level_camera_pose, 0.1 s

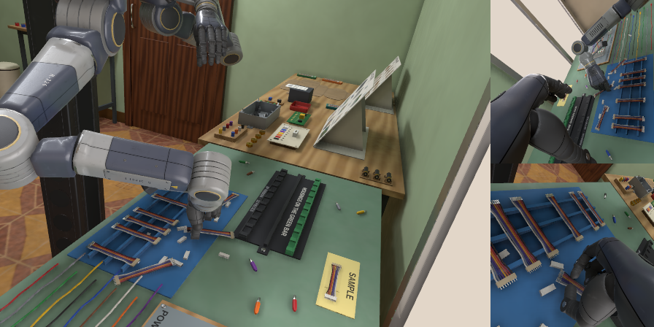R -51 480 616, 0 100 2, -10 -2 99, 3, tips 18 34 106, 19 59 108, 6 44 63, -10 42 56, -22 41 51. L -91 172 941, 6 97 -25, -24 26 94, 96, tips 15 12 123, 21 -106 124, 4 -106 125, -13 -107 122, -28 -104 102. Base. Camera 490, 5 44 90, 99 -12 0
R487620404500600502490498599003t500500500i500500500m500500500r500500500l500500500 L477543485506597475476526594096t500500500i500500500m500500500r500500500l500500500 B500500500

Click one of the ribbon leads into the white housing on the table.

R487620404500600502490498599001t501505498i501494497r499500500
